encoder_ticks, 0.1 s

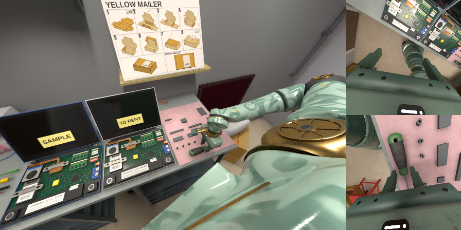R joints 52 87 -88 132 -139 69 138, 255 -358 43, 2 6 -100, 97 -26 0, 36. L joints 133 58 -108 111 155 -120 92, 401 284 379, 0 0 -100, 0 -100 0, 110. Torso joints 398. Base. Head -36 46. Camera 111 -47 586, 56 -41 -72, -59 -81 0
2635,3039,1043,3549,461,2837,3620,36,3559,2702,821,3307,3809,684,3099,110,398,0,0,2048,1639,2571

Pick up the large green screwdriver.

2617,3022,1034,3529,444,2815,3637,36,3559,2703,821,3308,3809,684,3099,110,398,0,0,2048,1641,2571
